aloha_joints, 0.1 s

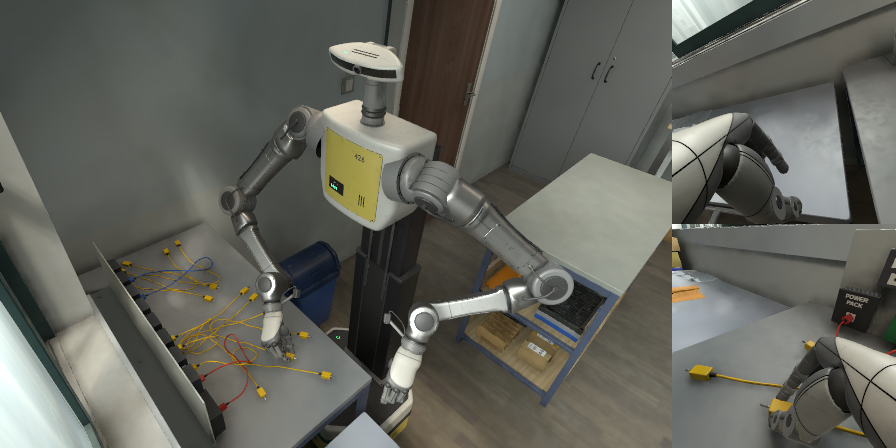R joints 29 32 -92 96 -14 -28 103, 389 52 16, -23 45 -86, 89 45 0, 3, tips 16 36 134, 18 64 135, 7 48 75, -11 44 66. L joints -34 53 -30 132 -18 -57 92, 301 370 117, 9 -15 -98, -86 -50 0, 18, tips 15 -27 135, 16 -75 136, 7 -47 80, -11 -43 72. Torso joints 916. Base. Camera 845 701 1146, -55 -57 -61, -74 67 4
[-0.598, 0.927, -0.521, 2.299, -0.311, -0.998, 1.609, 0.17, 0.015, -0.027, 0.135, 0.016, -0.075, 0.136, 0.007, -0.047, 0.080, -0.011, -0.043, 0.072, 0.508, 0.566, -1.600, 1.681, -0.239, -0.488, 1.799, 0.03, 0.016, 0.036, 0.134, 0.018, 0.064, 0.135, 0.007, 0.048, 0.075, -0.011, 0.044, 0.066, 0.916, 0.000, 0.000, 0.000]

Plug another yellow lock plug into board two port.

[-0.598, 0.928, -0.521, 2.300, -0.311, -0.998, 1.609, 0.17, 0.015, -0.027, 0.135, 0.016, -0.074, 0.136, 0.006, -0.047, 0.081, -0.011, -0.043, 0.072, 0.503, 0.564, -1.597, 1.676, -0.245, -0.485, 1.798, 0.00, 0.020, 0.070, 0.119, 0.023, 0.033, 0.120, 0.007, 0.048, 0.073, -0.011, 0.045, 0.063, 0.916, 0.000, 0.000, 0.000]
